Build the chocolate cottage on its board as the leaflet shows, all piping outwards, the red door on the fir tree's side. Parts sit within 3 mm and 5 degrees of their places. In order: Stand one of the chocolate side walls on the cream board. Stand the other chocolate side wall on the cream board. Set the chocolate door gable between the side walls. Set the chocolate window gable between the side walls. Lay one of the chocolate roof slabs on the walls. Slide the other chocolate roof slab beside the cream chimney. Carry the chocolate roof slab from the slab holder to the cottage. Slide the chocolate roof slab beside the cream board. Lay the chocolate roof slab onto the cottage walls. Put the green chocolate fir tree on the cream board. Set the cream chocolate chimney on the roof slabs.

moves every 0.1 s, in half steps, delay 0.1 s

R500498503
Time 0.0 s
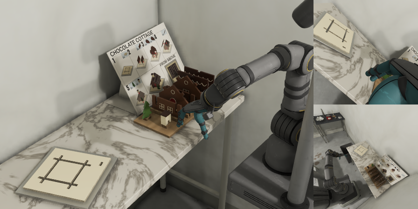C531 R521663485500600500427500568081t513490603i518589604m503590605e603622518

R500494503
R500482503e500482500
R500464503e500464500
R500444503e500448500
R500432503e500442500
R500432503e500442500
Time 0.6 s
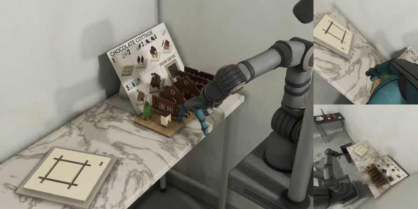C531 R521659485500600500427500568081t513490603i518589604m503590605e603618517

R500436503e500442500
R500440503e500442500
R500442503e500442500
R500446503e500442500
R500460503e501448501
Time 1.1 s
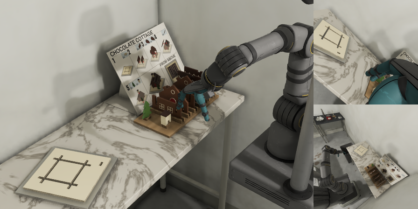C531 R521646485500600500427500568081t513490603i518589604m503590605e603607517

hold
hold
hold
hold
hold
B504503501
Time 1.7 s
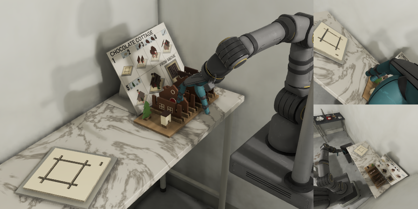C531 R521641485500600500427500568081t513490603i518589604m503590605e603600518

B513511504
B525520508
B536529511
B544536514
B549540516
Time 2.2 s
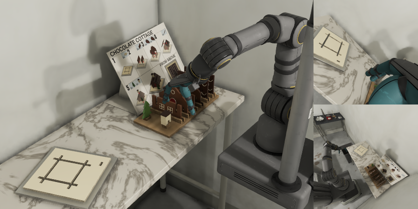C531 R508641484500600500425500567081t513490603i518589604m503590605e592600518

B551542516
B550541516
B546539515
B540533513
B531525509
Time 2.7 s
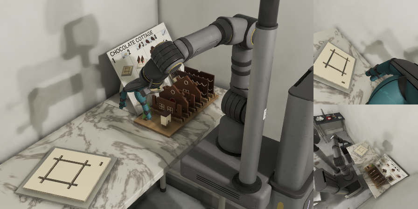C531 R477641479500600500422500562081t513490603i518589604m503590605e560600518

B520516506
B509507503
hold
hold
hold
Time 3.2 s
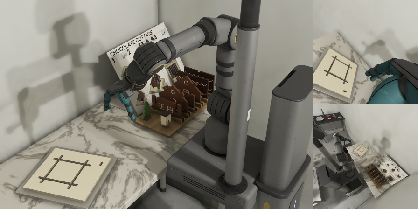C531 R469641478500600500421500561081t513490603i518589604m503590605e549600518

hold
hold
hold
R503496514t500503501i500497501m500497500
R508494530t500509501i500491501m500491500
R515502562t500512501i500489501m500488500
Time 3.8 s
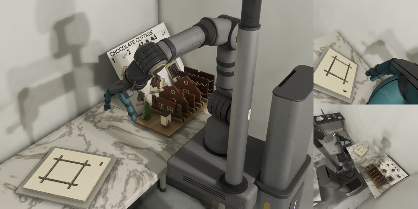C531 R469641478500600500421500561081t513490603i518588604m503589605e549600518

R526512594500502500500t500512500i500488500m500488500
R535526625500512500500t500511500i500490500m500488500
R539536646500528500500t500511500i500489500m500488500
R542546658500550500500t500513500i500489500m500488500
R544550662500570500500t500512500i500489500m500488500
